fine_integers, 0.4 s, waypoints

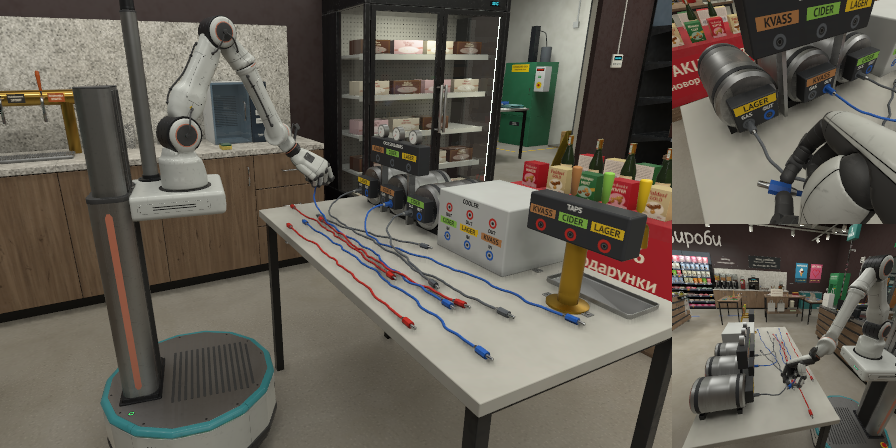R 590 219 918, 24 51 -82, 76 -63 -17, 0, tips 22 50 154, 26 80 156, 9 64 89, -14 61 79, -31 59 72. Base. Camera 120 -1594 1362, 27 91 -32, 96 -29 -1
59028,21914,91841,-24500,-10778,-6314,44,2223,5041,15379,2586,8042,15598,926,6388,8910,-1428,6120,7947,-3145,5925,7167,0,0,0

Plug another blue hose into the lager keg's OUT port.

64734,17968,89465,-26974,-4341,-6012,0,2830,7850,13804,3170,5385,13831,928,6391,8901,-1447,6134,7893,-3098,5928,7183,1,-2,0
